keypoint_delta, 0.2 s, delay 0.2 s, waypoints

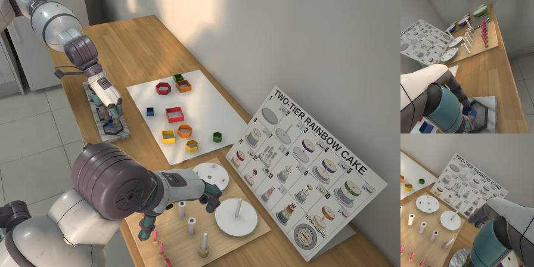R -14 583 352, 0 100 0, 84 0 54, 119, tips 21 -14 152, 30 130 154, 6 130 155. L -269 793 856, 3 100 -3, -81 4 59, 8, tips 21 -39 153, 23 -78 155, 9 -55 79. Base. Camera 1711, 4 70 71, 100 -6 0

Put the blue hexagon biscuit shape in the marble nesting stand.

R500500500t500500500i500500500 L500508500506499495494500504t501492498i501509498m500500500 B500500500
